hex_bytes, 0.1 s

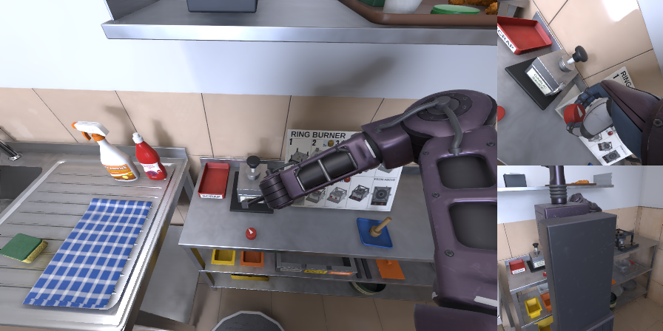R 88 495 324, 24 97 1, -1 0 100, 31, tips 13 17 104, 20 61 105, 5 61 105, -9 35 47, -18 35 43. Base. Camera 681, 0 74 67, 100 0 0

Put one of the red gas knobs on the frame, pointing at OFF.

6D57D784881F7FF899CCE800800800800800800800800800800800800800800800800800800
